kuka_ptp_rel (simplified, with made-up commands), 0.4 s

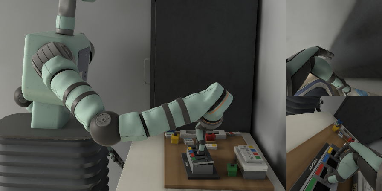R joints 45 46 -10 77 133 -130 -20, 501 -300 907, -10 -2 -99, -1 100 -2, 20, tips 13 17 91, 14 61 92, 5 38 53. L joints -50 -4 -7 118 23 -26 84, 200 215 674, 63 -58 -52, -28 -79 54, 81, tips 13 10 103, 18 -89 104, 3 -89 105. Torso joints 239. Base. Camera 417 -1433 1301, -7 98 -20, 100 7 0

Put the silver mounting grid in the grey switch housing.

R: PTP_REL {A1 -0.15, A2 -0.41, A3 0.07, A4 -0.51, A5 -0.68, A6 0.21, A7 -0.70}
R: GRIP(5.7)
R: SET_thumb({thumb_x 0.0, thumb_y -12.3, thumb_z 4.9})
R: SET_index({index_x -2.1, index_y 11.9, index_z 6.6})
L: PTP_REL {A1 0.07, A2 -0.05, A3 0.03, A4 -0.01, A5 -0.01, A6 -0.09, A7 0.02}
